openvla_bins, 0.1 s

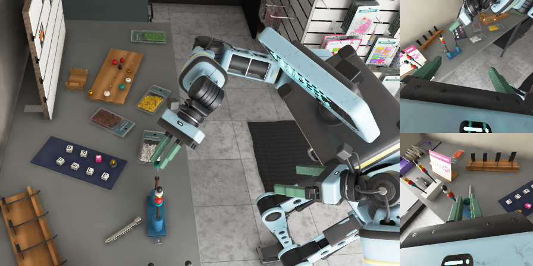R -103 70 1081, -57 82 -6, -77 -52 37, 17. L 209 105 985, -81 -3 59, 57 -29 77, 110. Base. Camera 1832, 11 -68 -72

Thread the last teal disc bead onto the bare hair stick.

128 129 129 128 128 128 27 128 128 128 128 128 128 255 128 128 128
